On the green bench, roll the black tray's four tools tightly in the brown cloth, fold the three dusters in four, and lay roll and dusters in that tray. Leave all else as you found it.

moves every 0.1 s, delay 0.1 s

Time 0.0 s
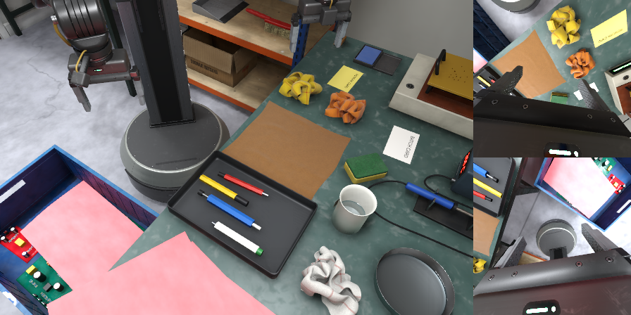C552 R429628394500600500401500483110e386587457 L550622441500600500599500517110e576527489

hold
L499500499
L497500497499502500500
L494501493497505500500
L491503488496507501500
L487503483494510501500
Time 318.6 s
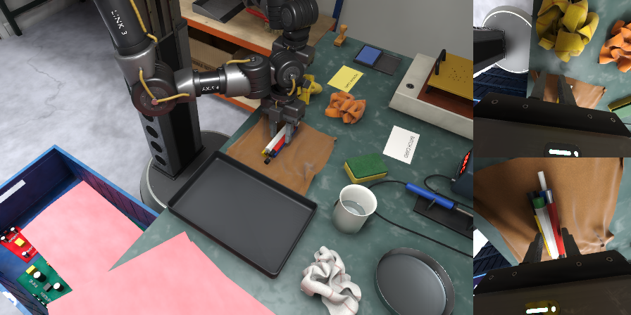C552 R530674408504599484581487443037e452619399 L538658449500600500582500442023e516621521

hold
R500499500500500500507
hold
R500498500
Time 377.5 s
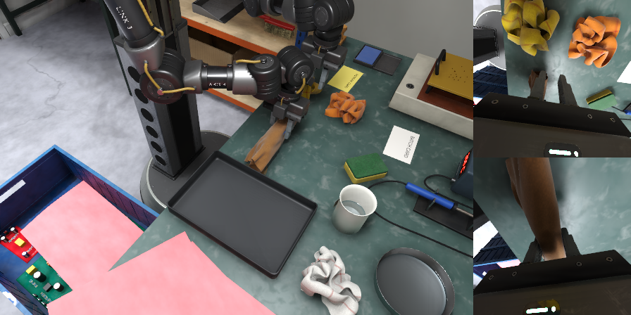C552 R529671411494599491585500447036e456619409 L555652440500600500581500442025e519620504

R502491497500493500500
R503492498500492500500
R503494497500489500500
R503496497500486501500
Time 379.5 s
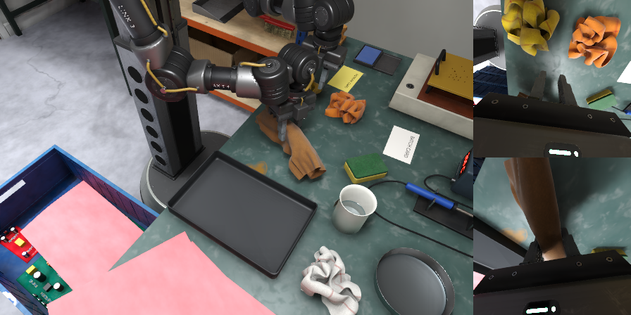C552 R534665403502599488587504549036e461618410 L555652440500600500581500442025e519620504

R500502496500483500500
R499502496500484500500
R499503496501484500500
R498504496501484500500
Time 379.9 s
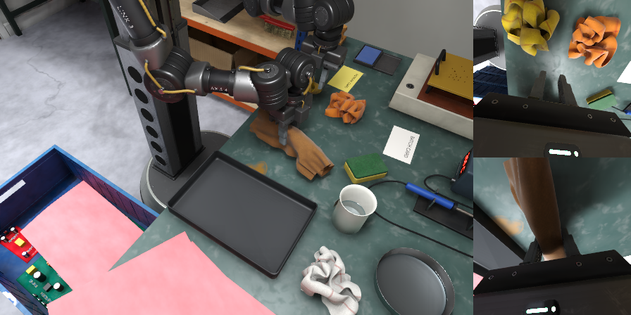C552 R534667401506599490570504571036e460618409 L555652440500600500581500442025e519620504

R498505496501489500500
R497506496501495500500
R496508495501497499500
R496509494502497499500
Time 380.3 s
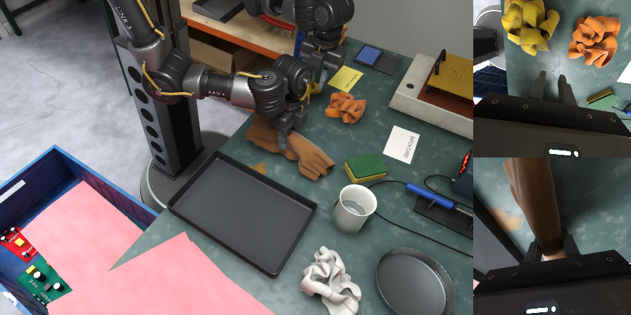C552 R532670399507599492561502579036e458618407 L555652440500600500581500442025e519620504

R496509494502497499500
R496508494501497499500
R496508495
R497507495
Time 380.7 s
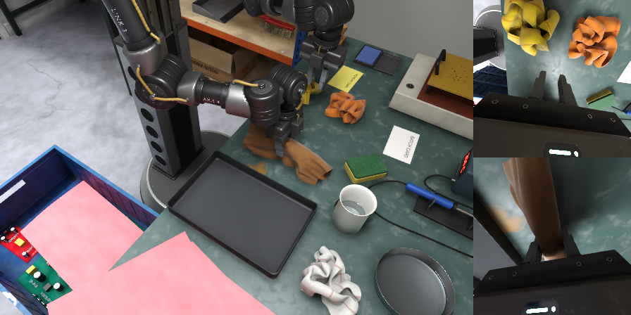C552 R531673397508599494558500581036e457618404 L555652440500600500581500442025e519620504

R496506495
R496505495
R496505494
R496505494
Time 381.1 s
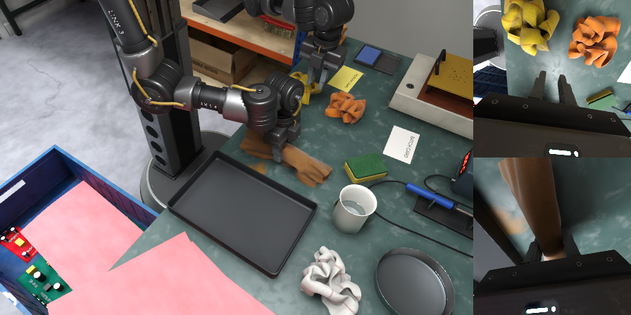C552 R529676394509599494558500582036e454619399 L555652440500600500581500442025e519620504

R496505495
R496505494
R496504494
R495504494
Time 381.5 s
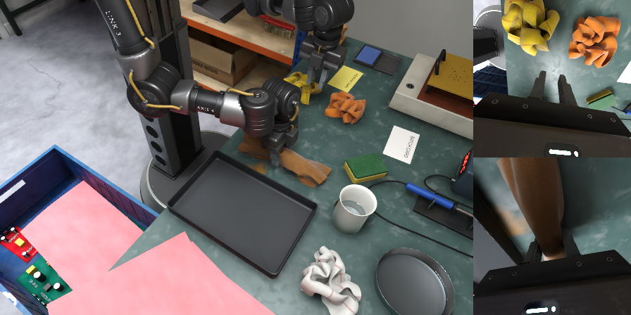C552 R528677392509599494558499582036e453618397 L555652440500600500581500442025e519620504

R496504495
hold
hold
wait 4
R499501499500500501510
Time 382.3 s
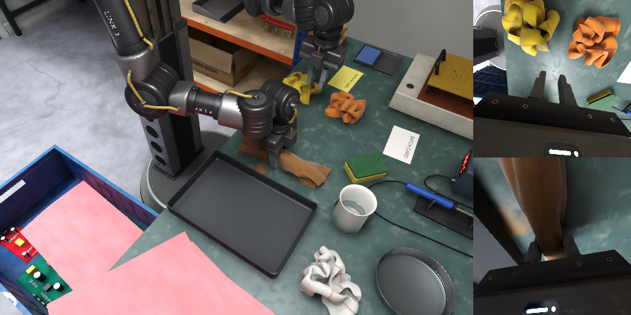C552 R527678391509599494558499582036e452619396 L555652440500600500581500442025e519620504

R499500499500500501507
R498500498
R498499498499500500505
R498499497
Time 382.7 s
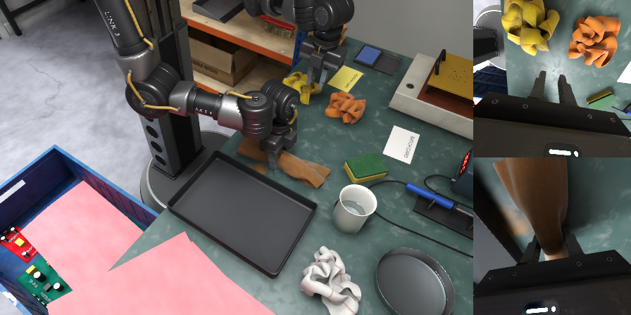C552 R527678391509599495558499582043e452619397 L555652440500600500581500442025e519620504

R498500497500500500515
R498500497
R498500497500500500507
R498500497
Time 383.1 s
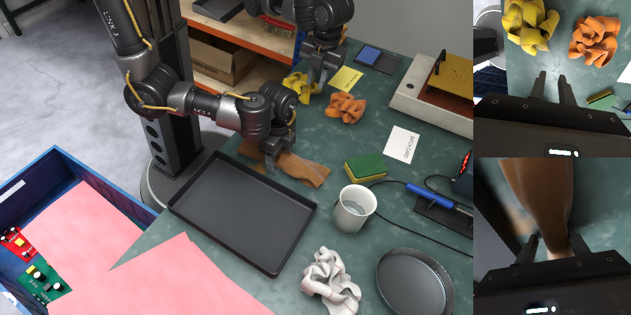C552 R526678390509599494558500582064e452619397 L555652440500600500581500442025e519620504

R497500496500500500507
R497499496
R498498497
R499493499
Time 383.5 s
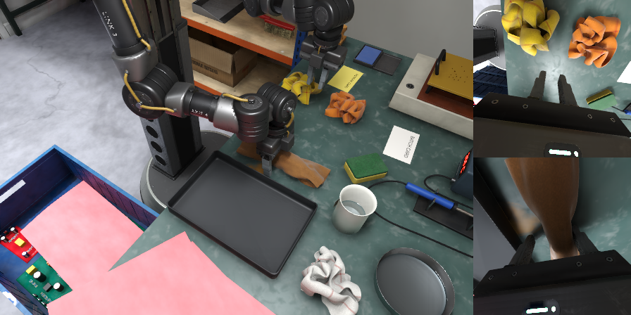C552 R525678388509599494558500582072e451619397 L555652440500600500581500442025e519620504

R500487500500500500503
R500484500
R500483500
R500482500
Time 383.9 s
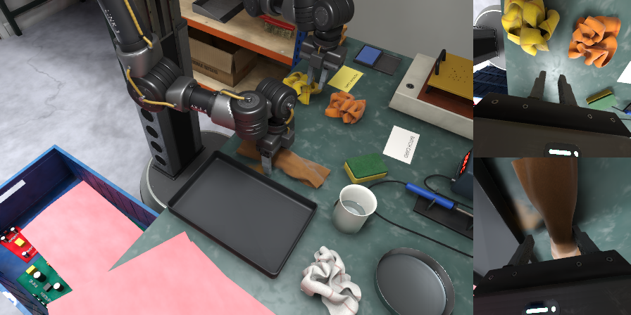C552 R525672388509599495558499582075e454619407 L555652440500600500581500442025e519620504

R500483500e505499524
R500489500e495501510
Re489502498
Re488503493
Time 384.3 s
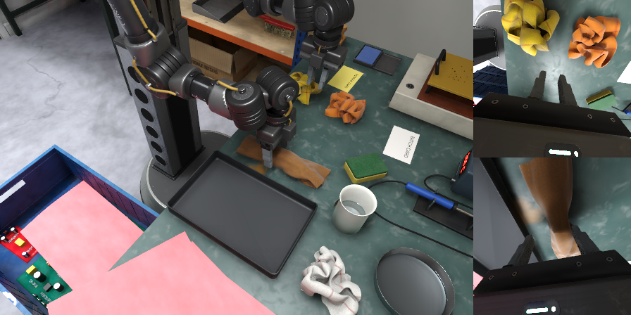C552 R525667388509599495558499582075e455619414 L555652440500600500581500442025e519620504

Re488503493
Re489503493
Re489502493
R500497501
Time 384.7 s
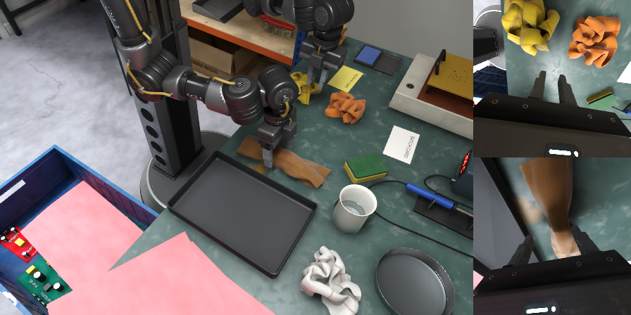C552 R525667388509599494558500582075e449620411 L555652440500600500581500442025e519620504

R499490500499501500500e497501502
R498482499500503500497e501500507
R497478499500503500500e503499511
R496477499500503500497
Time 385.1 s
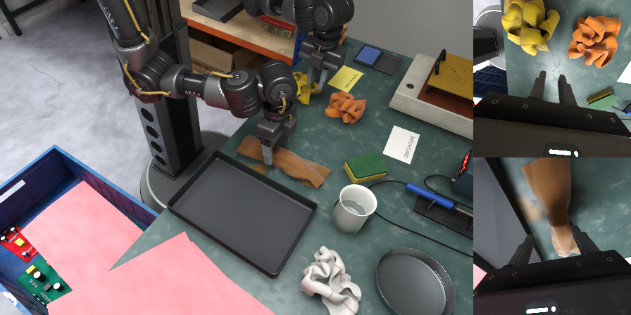C552 R524662388509599494559500580073e448620412 L555652440500600500581500442025e519620504

R496476498500503501500
R496479498500503501500
R498488499
hold
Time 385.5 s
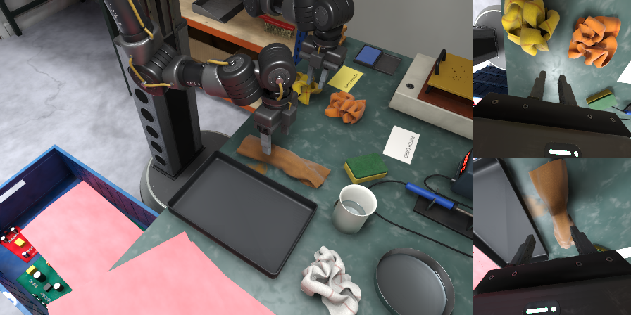C552 R523652387508599494563500578070e451620418 L555652440500600500581500442025e519620504

hold
hold
hold
R500498500 L500499500
R500493500e499494499 L500494500e500494500
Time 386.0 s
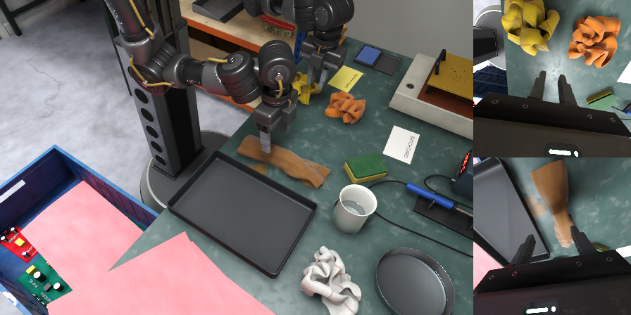C552 R523651387508600494563500578070e451619418 L555652440500600500581500442025e519620504

R500486500e499486499 L500486500e500486500
R500479500e500480500 L500478500e500480500
R500474500e502478502 L500474500e501479499
R500474500e502478502 L500474500e501478499
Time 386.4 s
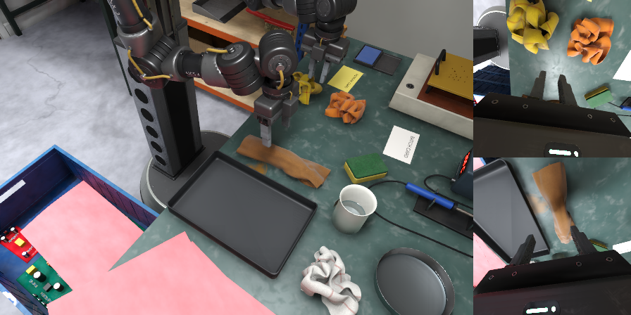C552 R523643387508599494563500578070e452612418 L555643440500600500581500442025e519612504

R500478500e500479501 L500478500e500479500
R500481500e499479500 L500480500e500479500
R500482500e498480499 L499481500e499479501
R499485500e497480498 L499485500e498479502
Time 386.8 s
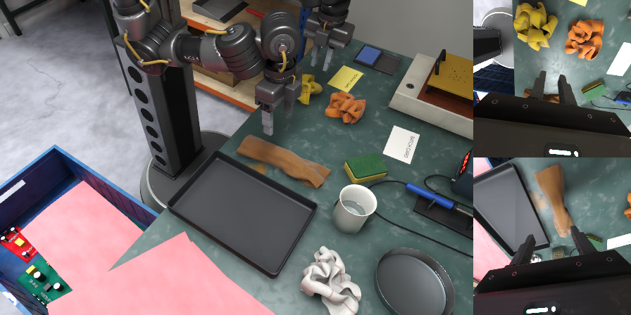C552 R523634387508599494563500577070e452603418 L555634440500600500581500442025e519603504

R499492500e497488498 Le499487502
Re499496499
hold
R501499500 L501499500
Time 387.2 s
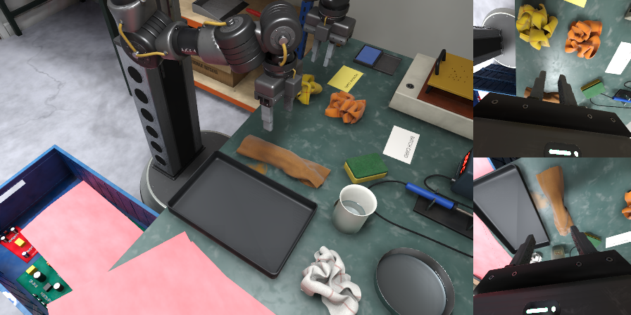C552 R522632387508600494563500577070e451600417 L555632440500600500581500442025e519600504

hold
L500500501500500500516
L500504506
L501509512500500500531
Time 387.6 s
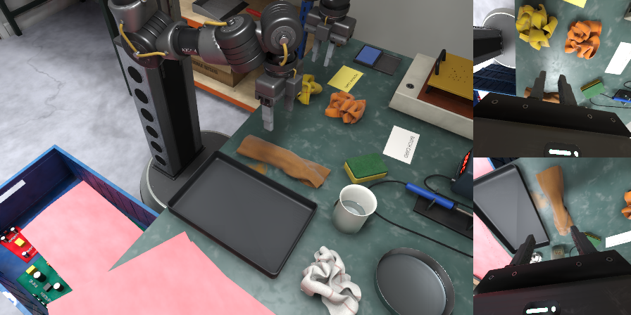C552 R523632387508599494563500577070e451600417 L555633441500600500581500442029e519600505

L501513518
L501516522500500500527
L502517524
L502518525500500500516
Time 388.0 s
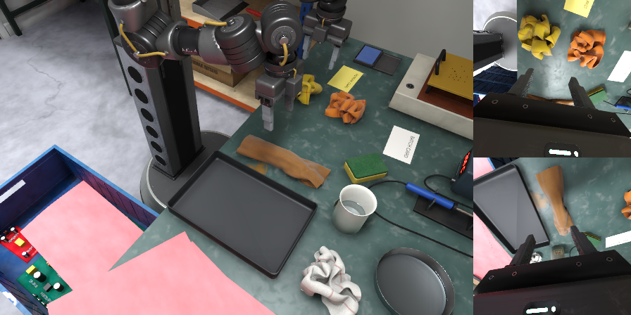C552 R523632387508599494563500577070e451600417 L556639448500600500581500442070e516601511

L501518525
L501517524500500500516
L502515520
L501512516
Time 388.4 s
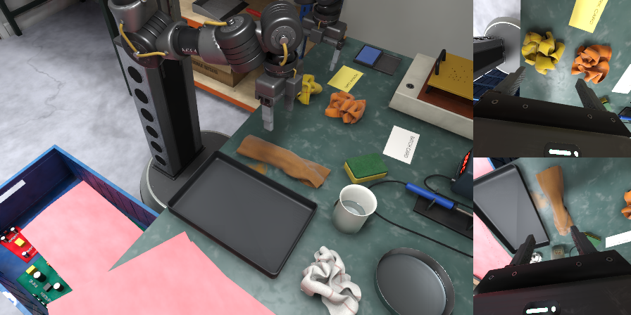C552 R523632387508599494563500577070e451600417 L557646459499600500581501442100e510601518

L500507510
hold
hold
L500500500
hold
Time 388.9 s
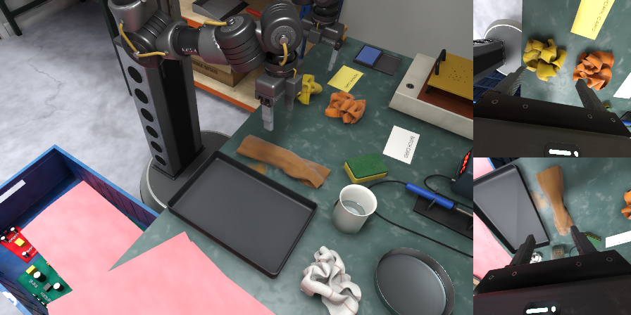C552 R523632387508599494563500577070e451600417 L557649462499600500581500442100e507601521

hold
R500502501500503499497 L495502495500500500493
R500504502501506499496 L490505489
R499506502501509499500 L488507487
R499506502501510499500 L489507488
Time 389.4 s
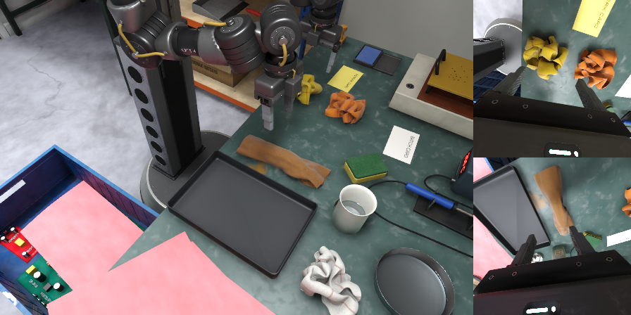C552 R523633387508599494568499574066e450600417 L554650459499600500581501442094e508601521

R499507502501510499500 L490507490500500500493
R499507503502511499495 L491508491
R499508503502512498500 L492509492499500500493
R499509503502513498500 L492510492
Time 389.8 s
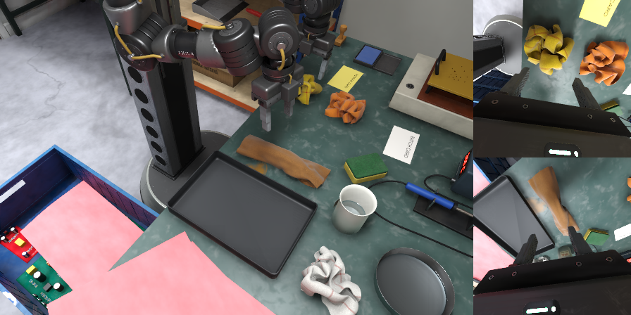C552 R522636388509599494577497563061e448600416 L551653455500600501581501442086e508601520

R499509503502514498500 L493510494500500500493
R499509503502514498496 L496510496
R499509503502514498500 L498511497500500500493
R499510503502515499500 L498512498
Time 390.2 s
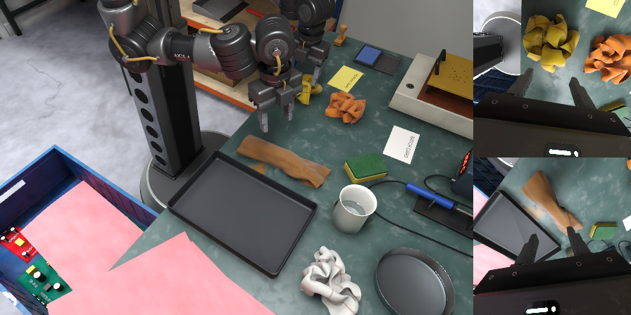C552 R522640390511599495590492544057e444601414 L548658453500600500581500442066e508601519

R499510503502515498500 L498512499500500500493
R499510503502516498496 L498513499
R499510504502516498500 L498514498500500500495
R499510504502515498500 L499515499500500500494
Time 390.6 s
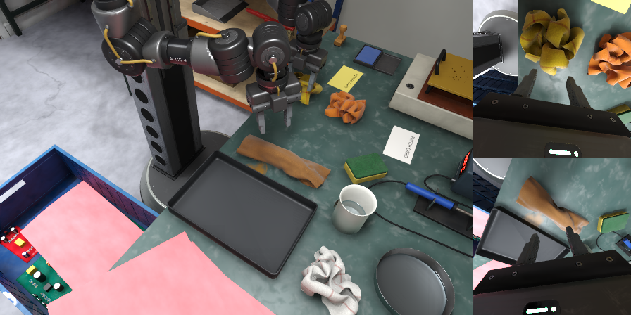C552 R522644391512599495597489521053e441601412 L547664452500600500581500442053e508601518

R499510504502515498500 L499516499
R499510503502515498496 L499516499
R500509503502514498500 L499517499
R499509503502514498497 L500516500499500500493
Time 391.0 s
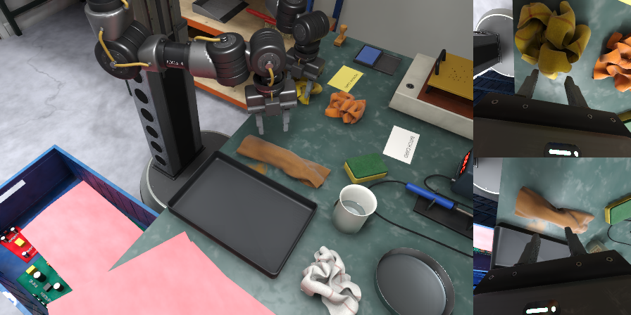C552 R521648392514599495599486502049e438601410 L547670452500600500582501442052e508601517

R499509503502514498500 L500510500
R499508503502513499500 L500504500500500500493
R500508503502512499500 L500500500
R500508502501512498496 L500499501500500500493
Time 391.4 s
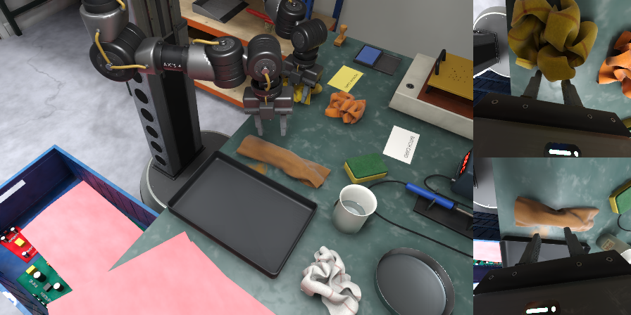C552 R521652394515599495597484481046e436601408 L547675451499600500581500442038e508601516

R499507502501511498500
R499506502501510499500 L500500500500500500493
R499505502502508499500
R500505501501507499500 L500500500500500500493
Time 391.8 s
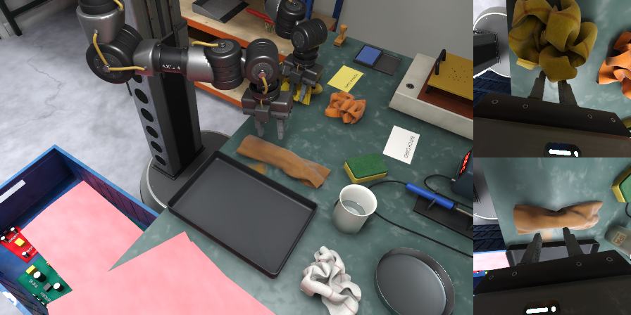C552 R521656395517598494591482463042e434601407 L547674451499600500581500442024e508601516

hold
R500501500500502500497 L500500500500500500493
R500500500500500500497
L500500500500500500495
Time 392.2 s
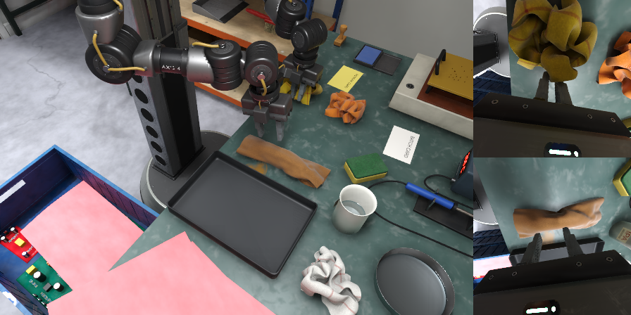C552 R521657395517598494589482458042e434601406 L547675451499600500581500442013e508601516

R500499500500500500500
hold
hold
L500500500500500500496
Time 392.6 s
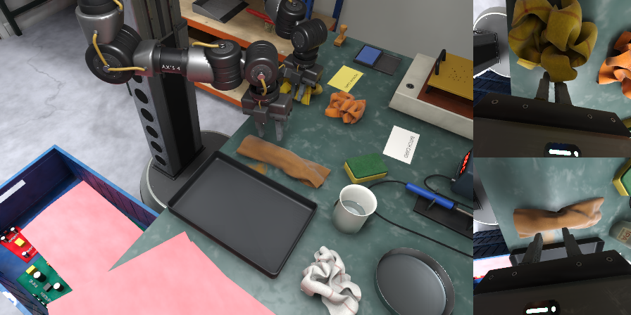C552 R521657395517598494589482458039e434601406 L547675451499600500581500442011e508601516

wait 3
Le506500504
Le511500506
Le513500505
Le512500503
